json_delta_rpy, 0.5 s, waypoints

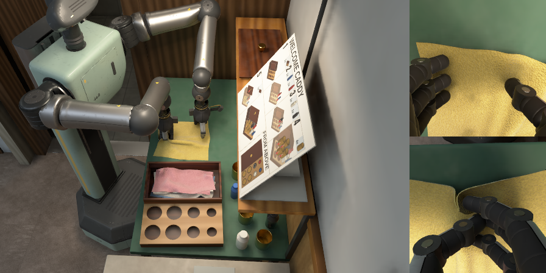R 308 107 820, -1 1 -100, -46 89 1, 0, tips 0 0 140, 23 -6 143, 0 9 148, -23 -8 143. L 430 216 828, -1 1 -100, 56 -83 -1, 61, tips 0 40 145, 23 -40 147, 0 -38 147, -23 -40 147. Base. Camera 908 -696 2065, -28 55 -78, 89 45 0

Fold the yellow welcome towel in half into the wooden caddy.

{"right": {"position": {"x": -0.1, "y": 0.1, "z": -0.9}, "thumb": {"thumb_x": 0.0, "thumb_y": 6.9, "thumb_z": -3.6}, "index": {"index_x": 0.0, "index_y": -0.7, "index_z": -0.3}, "middle": {"middle_x": 0.0, "middle_y": -15.1, "middle_z": -6.4}, "ring": {"ring_x": 0.0, "ring_y": -0.6, "ring_z": -0.3}}, "left": {"position": {"x": 6.3, "y": -21.0, "z": 3.9}, "rotation": {"roll": -0.1, "pitch": 0.1, "yaw": -3.4}, "grip": 0.38, "thumb": {"thumb_x": 0.0, "thumb_y": -4.0, "thumb_z": 0.0}, "index": {"index_x": 0.0, "index_y": 4.5, "index_z": 0.1}, "middle": {"middle_x": 0.0, "middle_y": 4.0, "middle_z": 0.0}, "ring": {"ring_x": 0.0, "ring_y": 4.6, "ring_z": -0.4}}}
